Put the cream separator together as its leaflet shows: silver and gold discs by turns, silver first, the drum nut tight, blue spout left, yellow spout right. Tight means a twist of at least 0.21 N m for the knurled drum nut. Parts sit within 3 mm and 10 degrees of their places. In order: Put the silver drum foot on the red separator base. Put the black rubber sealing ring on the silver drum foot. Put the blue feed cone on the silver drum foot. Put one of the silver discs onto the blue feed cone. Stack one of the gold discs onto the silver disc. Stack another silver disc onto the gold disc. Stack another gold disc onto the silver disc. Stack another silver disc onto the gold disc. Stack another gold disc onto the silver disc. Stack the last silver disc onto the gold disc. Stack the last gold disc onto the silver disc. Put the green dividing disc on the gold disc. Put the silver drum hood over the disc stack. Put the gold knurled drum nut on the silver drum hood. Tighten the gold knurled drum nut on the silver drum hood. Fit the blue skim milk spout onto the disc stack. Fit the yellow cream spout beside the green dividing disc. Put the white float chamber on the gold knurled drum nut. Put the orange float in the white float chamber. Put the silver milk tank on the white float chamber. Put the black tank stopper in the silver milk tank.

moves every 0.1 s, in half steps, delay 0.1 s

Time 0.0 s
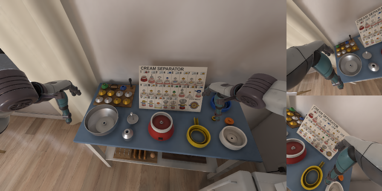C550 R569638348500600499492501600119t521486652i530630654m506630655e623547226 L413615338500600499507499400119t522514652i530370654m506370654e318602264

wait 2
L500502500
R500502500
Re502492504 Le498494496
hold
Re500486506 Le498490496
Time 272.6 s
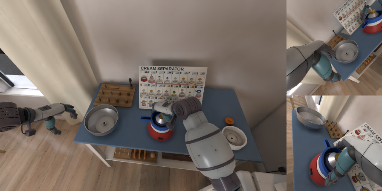C550 R510672352499600502437498577119t521484651i530630653m506627655e566651231 L390648335500600499457500410076t521491653i534394654m509394654e279576256

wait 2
Rt501518504i499489503m501492501
R501500498t500505501i500497501m500498500
Rt500499500i500501500m500501500
hold
Ri500499500
Rt500501500i500502499m500501500
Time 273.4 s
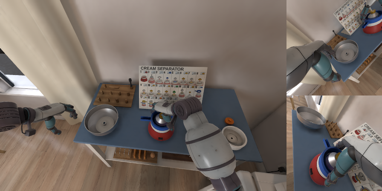C550 R510672352499600502437498577119t521481650i530633652m506629655e566650231 L390648335500600500457500410076t521491653i534394654m509394654e279576256

Rt500498500i500503498m500503499
Rt500494497i500508495m500508496
Rt500492495i500511493m500510494
Rt501496497i500506496m500507496
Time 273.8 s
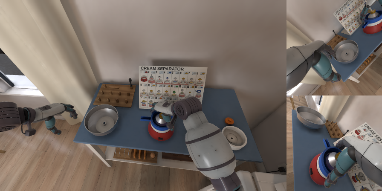C550 R510672352500600502437498577119t521479649i530636650m506633653e566650231 L390648335500600500457500410076t521491653i534394654m509394654e279576256

Ri500501499m500502499
Rt500501500i500498501
Rt500502500i500497502
hold
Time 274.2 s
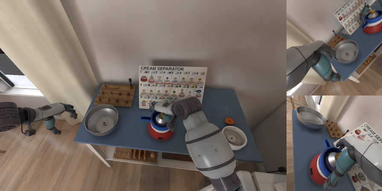C550 R510672352500600502437498577119t521476647i530641647m505639650e566650231 L390648335500600500457500410076t521491653i534394654m509394654e279576256

Ri500498502
Rt500501500
hold
Ri500499500
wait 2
Re476518500
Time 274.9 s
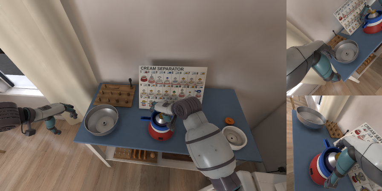C550 R510672352500600502437498577119t521478647i530638649m506639650e566650231 L390648335500600500457500410076t521491653i534394654m509394654e279576256

Re452534500
Re443538501
Re442534503
R500502500e445532505
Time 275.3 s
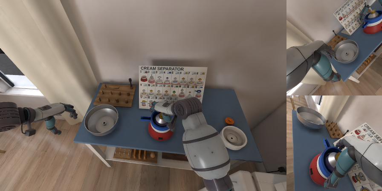C550 R510672352499600502437498577119t521478647i530638649m505639650e558656231 L390648335500600500457500410076t521491653i534394654m509394654e279576256

Re465520504
R498502499
hold
hold
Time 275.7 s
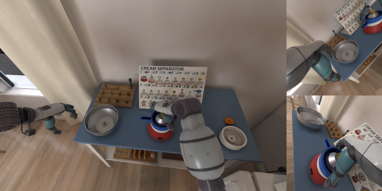C550 R510672352499600502437498577119t521478647i530638649m506639650e550660231 L390648335500600500457500410076t521491653i534394654m509394654e279576256

R500484500t500499499i500501499m500501499
R500464500
R502436501
R508418499500498500500e521484537
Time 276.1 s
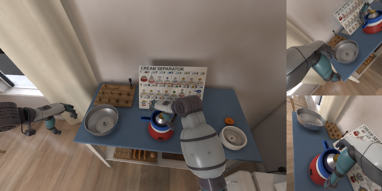C550 R510665352500600503437498577119t522477646i530639648m505639649e553659234 L390648335500600500457500410076t521491653i534394654m509394654e279576256

R535422491499492502500e534474527
R564440479497484500500e550466506
R587466470497478500500e557464486
R600490468499476502500e555466471
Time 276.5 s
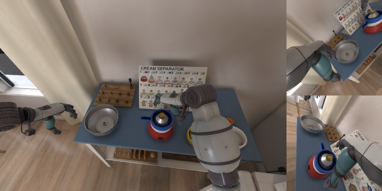C550 R522652348500600502429498570119t522477646i530639648m505640649e562653236 L390648335500600500457500410076t521491653i534394654m509394654e279575256

R604502466499476502500e550468467
R604500466497476500500e548466473
R603504467497476500500e544466477
R601510469497476500500e540466479
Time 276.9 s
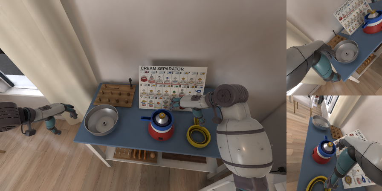C550 R544652342499600502417498556119t522477646i530639648m505640649e572646229 L390648335500600500457500410076t521491653i534394654m509394654e279576256

R596528469497476500500e532472478
R583552472498478499500e521480479
R558580479498486499500e504498477
R533596489e489510480
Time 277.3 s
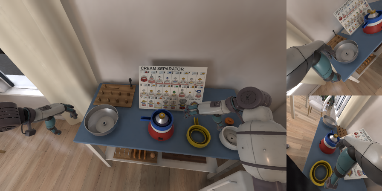C550 R562662336498600501410498543119t522477646i530639648m505640649e576643224 L390648335500600500457500410076t521491653i534394654m509394654e279576256

R512602495e479518482
R504592498500500497500e479518487
R500574497e481516491
R500548500
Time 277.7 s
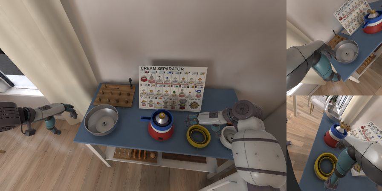C550 R563682336498600500410498543119t522477646i530639648m505640649e572647221 L390648335500600499457499410076t521491653i534394654m509394654e279576256

R499520502
R498508499
hold
hold
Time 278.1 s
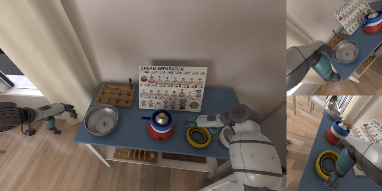C550 R563684336499600501410499543119t522477646i530639648m505640649e571647221 L390648335500600500457500410076t521491653i534394654m509394654e279576256

hold
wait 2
R500512500
R501524498
R500536497
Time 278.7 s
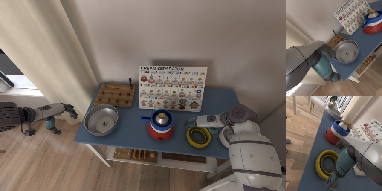C550 R563687336499600501410499543119t522477646i530639648m505640649e570648220 L390648335500600500457500410076t521491653i534394654m509394654e279576256

R500540497
R498538499
R500528500
R500514500
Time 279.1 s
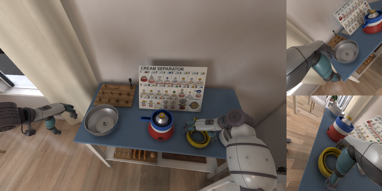C550 R563694336499600501410498543119t522477646i530639648m505640649e568649220 L390648335500600500457500410076t521491653i534394654m509394654e279576256

R500504500
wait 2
Rt500502502i500498502m500497502
Rt500504503i500496503m500495503
Ri500495503
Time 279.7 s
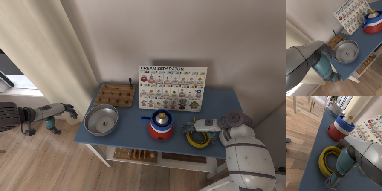C550 R563695336499600501410499543119t521478647i530638649m506638650e568649220 L390648335500600500457500410076t521491653i534394654m509394654e279576256

Rt500505503i500493504m500495503
Rt500504502i500494503m500496503
Rt500504502i500493503m500495502
Rt500500499i500498501m500495501
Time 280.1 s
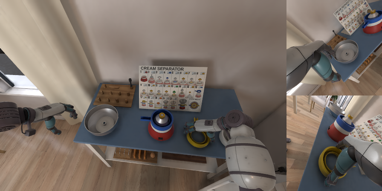C550 R563695336499600501410498543119t521482650i530634652m506633654e568649220 L390648335500600500457500410076t521491653i534394654m509394654e279576256

Rt500501500m500495500
Rm500495500
Rm500495500
Rm500494500
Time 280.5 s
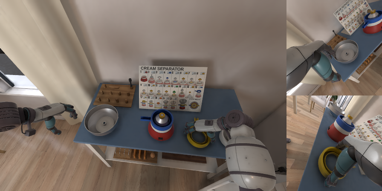C550 R563695336498600501410498543119t521480649i530632653m506625654e568649220 L390648335500600500457500410076t521491653i534394654m509394654e279576256

R500502500498500499500t500510503i500492503m500497501
Rt500521505i500485504m500494501
Rt500529506i500480505m500491501
hold
hold
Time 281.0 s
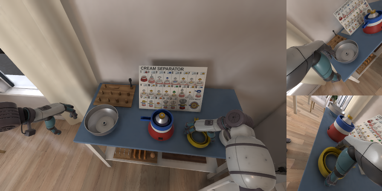C550 R563694336498600501410498543119t521482650i530630653m505624655e568649220 L390648335500600500457500410076t521491653i534394654m509394654e279576256

Rt501527505i499483505
hold
R500506500
R500496500i498481505m501488501
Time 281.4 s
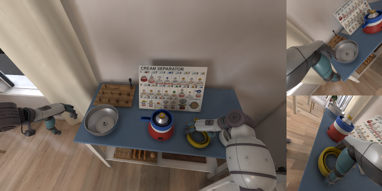C550 R563694336498600501410498543119t522485651i531631653m505627654e568649220 L390648335500600500457500410076t521491653i534394654m509394654e279576256

R500480500
R499452502
R499424502t499523504e516488506
R500406500e521484510
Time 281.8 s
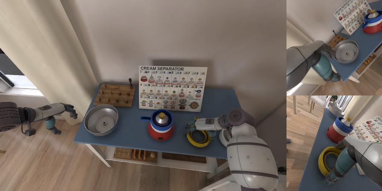C550 R563687336499600500410499543119t522485651i530632653m505627654e571647220 L390648335500600500457500410076t521491653i534394654m509394654e279576256

R499398502e525480514
R490394505
R479400509
R470416511499506502500t498523504m502487501
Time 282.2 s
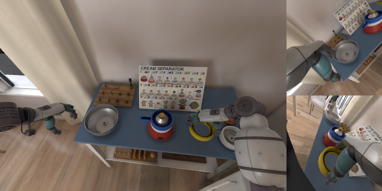C550 R562665336499600501410499543119t522485651i530632653m505627654e576643224 L390648335500600500457500410076t521491653i534394654m509394654e279576256

R465442512499518502500
R468466512500528503500
R472478510502534501500e474524493
R471484509500536500500e468528491
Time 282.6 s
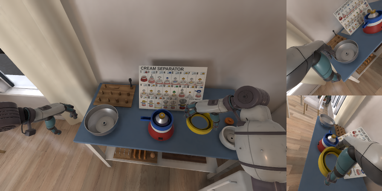C550 R555654338499600500417499556119t522484651i530631653m505627655e574645225 L390648335500600499457499410076t521491653i534394654m509394654e279576256

R470486511500538500500e471524491
R467488511502538501500e471524491
R467492511503536500500e468526494
R463494513501536498500
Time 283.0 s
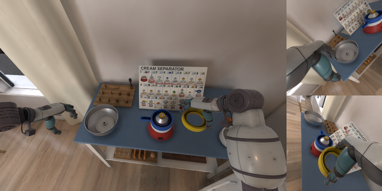C550 R548651340499600500437499577119t522484651i530631653m505627655e568650223 L390648335500600499457499410076t521491653i534394654m509394654e279576256

R460496513501536498500
R457498513500536500500t497523504i499479505
R458500514500538500500
R458500514501538498500e453530512
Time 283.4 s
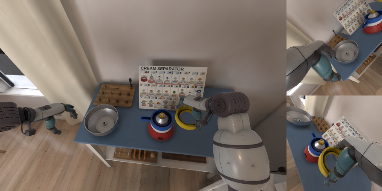C550 R541651343499600501457499590119t521484651i530631653m505627655e562654224 L390648335500600500457500410076t521491653i534394654m509394654e279576256

R456500514501536498500
R456498514501536498500
R456500514501536498500
R456502514500536500500
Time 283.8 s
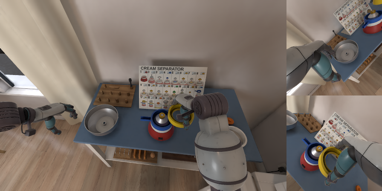C550 R530650346500600501488499599119t520484651i531630653m506627654e550661229 L390648335500600500457500410076t521491653i534394654m509394654e279576256

R456500514500536500500
R456500514501536498500t500523504i498481505
R456502514501536498500
R457504513500536500500
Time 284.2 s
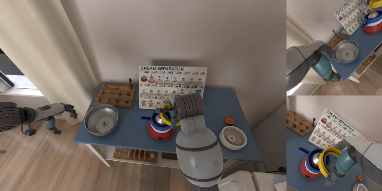C550 R521651349500600502515498599119t521484651i531631653m506627655e538666235 L390648335500600499457500410076t521491653i534394654m509394654e279576256

R460508513498536499500
R467514511500534497500
R471522509500526497500
R478530507500516500500
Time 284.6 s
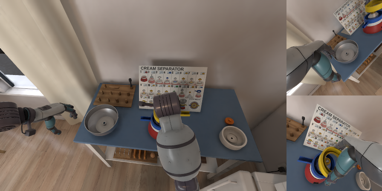C550 R513653351500600502541498591119t521484651i531631653m506627655e527669239 L390648335500600499457500410076t521491653i534394654m509394654e279576256

R486534504500508500500
R493530502
hold
R500502500
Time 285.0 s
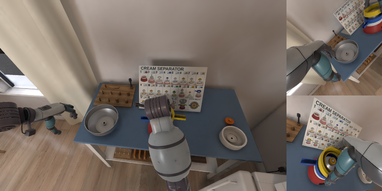C550 R510659352500600501546499589119t521484651i531631653m506627655e524670237 L390648335500600500457500410076t521491653i534394654m509394654e279576256

Rt500522504i497479505
hold
hold
hold
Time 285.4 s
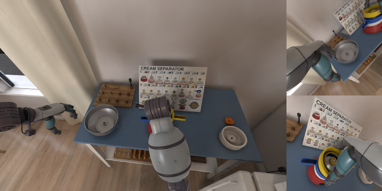C550 R510659352500600502546498589119t521484651i530630653m505626655e524670237 L390648335500600500457500410076t521491653i534394654m509394654e279576256

hold
R502502504498500499500
R503504505
R503512505500498497500
R502518501
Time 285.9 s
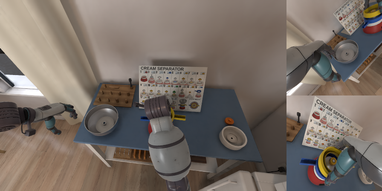C550 R511660353502600501545498589119t521484651i530630653m505626655e524670237 L390648335500600500457500410076t521491653i534394654m509394654e279576256

R500514500500500500500
hold
hold
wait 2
R501504498
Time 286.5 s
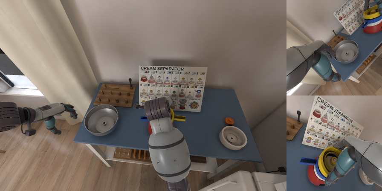C550 R511662353501600501545498589119t521484651i530630653m505626655e524670236 L390648335500600500457500410076t521491653i534394654m509394654e279576256

R501508498
R500508500
R500506500
R500508500t498521504m502486501
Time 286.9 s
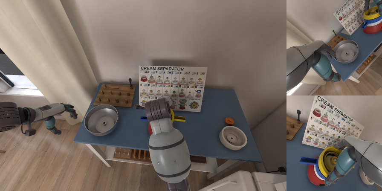C550 R511664353501600501545498589119t522484651i530630653m505626655e524670235 L390648335500600500457500410076t521491653i534394654m509394654e279576256

R500508500
R500508500
R500508500
R500500500500500500500
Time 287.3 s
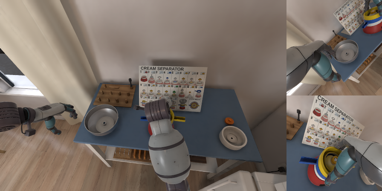C550 R511665353502600502545498589119t521484651i530630653m506626655e524670234 L390648335500600500457500410076t521491653i534394654m509394654e279576256

hold
hold
hold
hold
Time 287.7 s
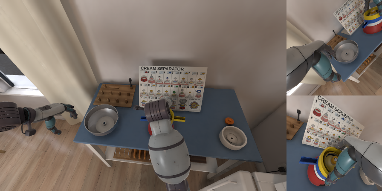C550 R511664353502600502545498589119t521484651i530630653m506626655e524670234 L390648335500600500457500410076t521491653i534394654m509394654e279576256

hold
R498500499499500502500
R497500500
hold
hold
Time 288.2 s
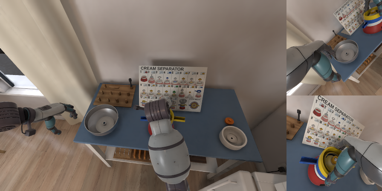C550 R511664353501600501545498589119t521484651i530630653m506626655e524670234 L390648335500600500457500410076t521491653i534394654m509394654e279576256

hold
Rt499510503i499490503m501493501
Rt501500500i500499500m500499500
Rt500501500i500501500m500501500
R498502499t500502501i500501499m500502500
Rt500502501i500501499m500502500
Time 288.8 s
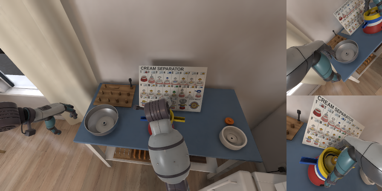C550 R511664353501600502545498589119t521481650i530631653m505627655e524670234 L390648335500600500457500410076t521491653i534394654m509394654e279576256

Ri500503498m500502500
Rt501499499i500504497m500505498
Rt501495498i500510494m500508497
Rt501494495i500515489m500510494
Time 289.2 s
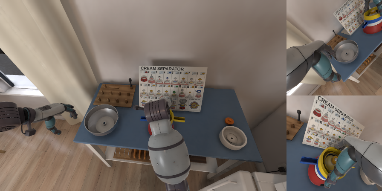C550 R510664353501600502545498589119t521479649i530632653m505631654e524670234 L390648335500600500457500410076t521491653i534394654m509394654e279576256

Rt500495497i500509492m501507496
Rt499499499i500504497
Rt500502500i500498502
Ri500497503m500501500
